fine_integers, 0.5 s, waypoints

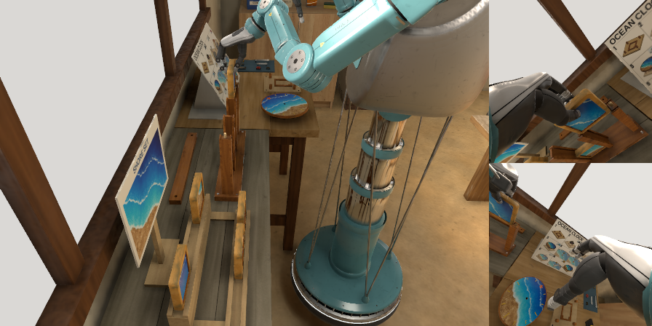R 390 -261 393, 0 0 -100, 100 0 0, 96, tips 15 -12 123, 21 106 124, 4 106 125. L 503 7 304, 10 4 -99, -97 -23 -11, 9, tips 15 -36 124, 20 -60 125, 5 -60 125. Base. Camera 146 1018 761, 23 -75 -62, -96 -29 0
38980,-26107,39277,-22214,-22213,2,9600,1504,-1191,12311,2121,10561,12426,405,10615,12531,50334,719,30361,-23907,18862,-776,913,1491,-3550,12369,2044,-5961,12494,483,-5966,12535,0,0,0

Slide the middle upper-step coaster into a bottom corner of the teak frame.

38982,-26124,39276,-22215,-22213,1,9600,1501,-1189,12311,2123,10560,12426,403,10614,12531,50301,688,16030,-23916,18858,-787,0,1512,-5294,11748,2004,-4768,12032,499,-5082,12139,-15,-19,1
